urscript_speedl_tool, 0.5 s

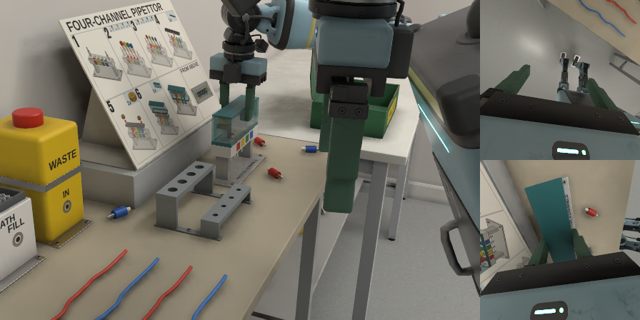R 7 370 1171, 0 100 1, 93 1 -36, 43. L 84 177 431, 0 100 0, 10 0 99, 110. Base. Camera 502, 1 38 93, 100 -4 0

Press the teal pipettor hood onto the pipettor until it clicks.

speedl(in_tool([0.000, 0.000, -0.006, 0.00, 0.00, 0.00]), a=5) # right
rq_move(93) # right
speedl(in_tool([0.000, 0.000, 0.000, 0.00, 0.00, 0.00]), a=5) # left
rq_move(0) # left
set_base([0.000, 0.000, 0.000])
